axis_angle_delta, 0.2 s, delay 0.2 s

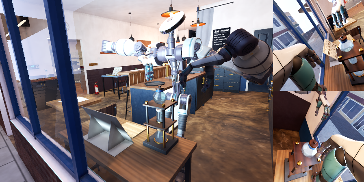R 450 21 1194, 1 2 -100, 61 79 2, 50, tips 21 23 153, 34 93 154, 9 93 154. L 615 417 1192, 8 -24 -97, -32 91 -26, 71, tips 21 -12 153, 34 -103 155, 9 -103 154. Base. Camera 1310 658 1338, -73 -65 -22, -65 76 -6

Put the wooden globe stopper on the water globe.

done
